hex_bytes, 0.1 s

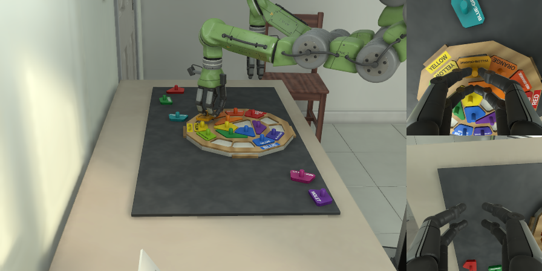R 202 539 1748, 0 100 0, 1 0 -100, 27, tips 18 -22 147, 18 22 147, -18 21 146, -18 -21 146. L 34 572 1431, 0 100 0, 59 0 81, 7, tips 18 13 146, 18 -11 145, -18 -6 143, -18 5 143. Base. Camera 632, 1 42 91, 100 -2 0

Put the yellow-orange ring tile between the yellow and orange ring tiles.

800800800800800800C9A800800800800800800800800800800800800800800800800800800FFF800800800800800800800800800800800800800800800
